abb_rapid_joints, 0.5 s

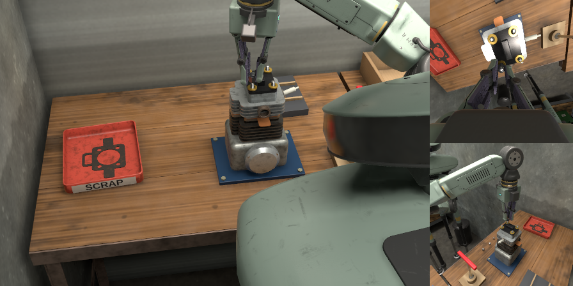R joints 51 118 -67 88 -61 111 -106, 691 0 258, 0 0 -100, -44 -90 0, 13. Torso joints 606. Base. Camera -133 288 846, 73 -19 -66, -26 -97 -2
MoveAbsJ [51.3,118.1,-66.9,87.6,-60.9,111.3,-106.0], vmax, fine, tool0;
g_MoveTo 13.3;
Set_torso [606.1];
Set_base [0.0,0.0,0.0];

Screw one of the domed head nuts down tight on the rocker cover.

MoveAbsJ [50.7,115.0,-65.2,88.8,-63.3,112.6,-124.5], vmax, fine, tool0;
g_MoveTo 6.9;
Set_torso [605.1];
